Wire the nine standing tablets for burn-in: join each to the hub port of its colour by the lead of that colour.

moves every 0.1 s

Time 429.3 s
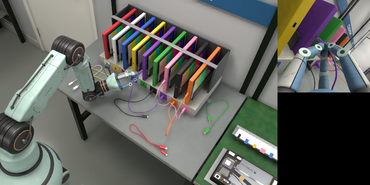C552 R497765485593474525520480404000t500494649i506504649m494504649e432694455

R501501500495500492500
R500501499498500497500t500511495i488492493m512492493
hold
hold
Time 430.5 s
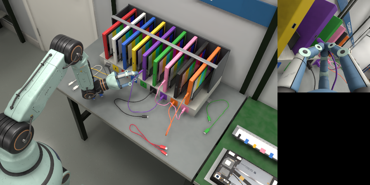C552 R497764485595478522518483403000t500494649i506504649m494504649e431693456

hold
R501500501499498499500
R501500502499497498500
R502500502t500510495i490493494m510493494
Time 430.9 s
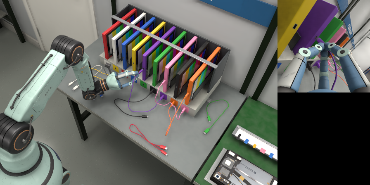C552 R497764486594477524520482404000t500494649i506504649m494504649e431693455

R502500503
hold
R501500501
R501500501
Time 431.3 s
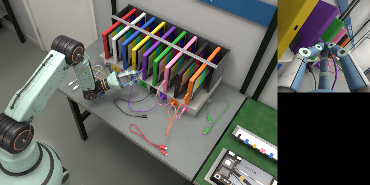C552 R497764487594476524520482404000t500494649i506504649m494504649e432694455

R501500501
R502500501
R503500501
R503500501
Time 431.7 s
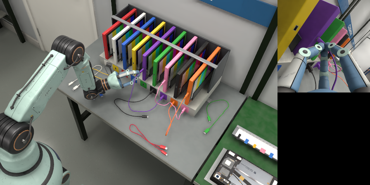C552 R498764487594477524520482404000t500494649i506504649m494504649e432694455

R502500502i489493494m511493494
R502499503502500504500t500511495i488492493m512492493
R502498504504500509500
R502497505506500513500
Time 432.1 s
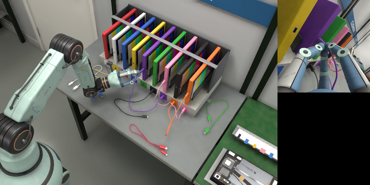C552 R499764488596484523521487403000t500495649i506505649m494505649e431691455

R502496505507500514500
R503496505506500513500t500511494
R503497505505500511500
R504498505503500507500
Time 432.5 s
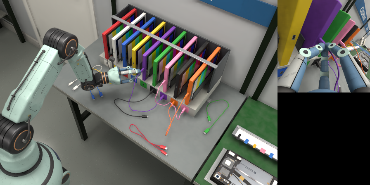C552 R499763489598499521521499402000t500496648i506506649m494506649e428682452

R505499506
Rt500510495
Ri488490492
hold
Rm512489492
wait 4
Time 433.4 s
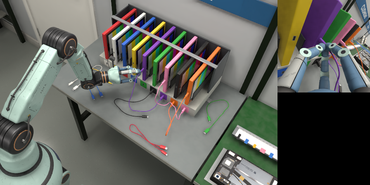C552 R499763489598500521521499402000t500496648i506507649m495507649e428681452

R503500502
R502500500
R500500498
R499500497
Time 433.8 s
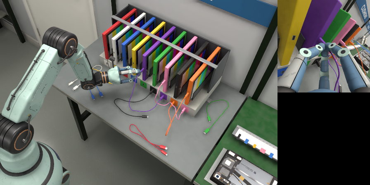C552 R499763488598500522522499402000t500496649i506505649m495506649e428680452

R498500497i487490492
R498500497t500512493i486490491m514490491
Rt500513493i484490490m515490490
Rt500514492m516489489
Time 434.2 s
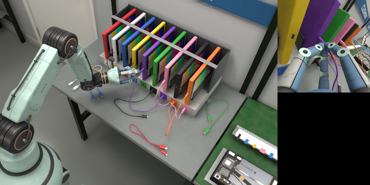C552 R499763488598500522522499402000t500495649i506504649m495504649e428680452

Ri483490489
hold
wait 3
R500500500
hold
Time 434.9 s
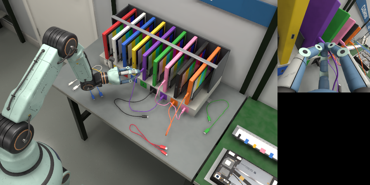C552 R499763488598500522522499402000t500495649i506504649m495504649e428680451

hold
hold
R500500500
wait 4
R499500499t500510494i488492492m512492492
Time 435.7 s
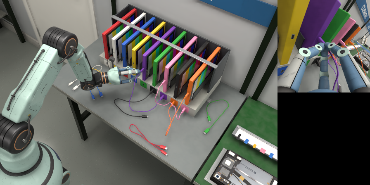C552 R499763488598500522522499402000t500495649i506504649m495504649e428680451

R498500498t500498497i499499496m501498496
Rt500486500i508504498m491504498
R498499499t500487499i510506498m490506498
Rt500491499
